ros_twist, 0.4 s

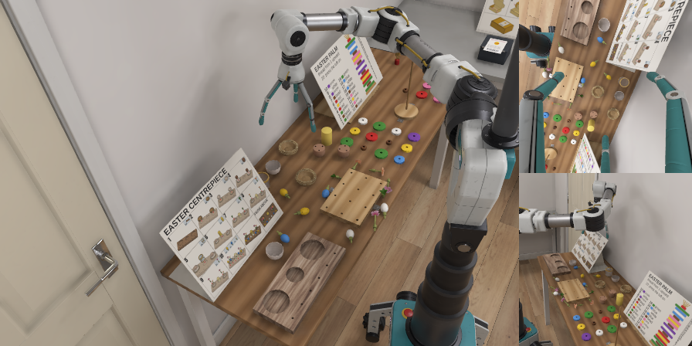R 544 -260 380, 7 5 -100, 86 -50 3, 175, tips 0 -96 200, 83 48 200, -83 48 200. Base. Camera 242 959 1388, 24 -67 -70, -97 -24 -10

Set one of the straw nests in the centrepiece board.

twist: {linear: {x: -0.081, y: -0.187, z: -0.120}, angular: {x: -0.03, y: 0.12, z: -0.66}}
gripper: {position: 0.175}
thumb: {thumb_x: 0.000, thumb_y: 0.000, thumb_z: 0.000}
index: {index_x: 0.000, index_y: 0.000, index_z: 0.000}
middle: {middle_x: 0.000, middle_y: 0.000, middle_z: 0.000}
cmd_vel: {linear: {x: 0.000, y: 0.000}, angular: {z: 0.000}}
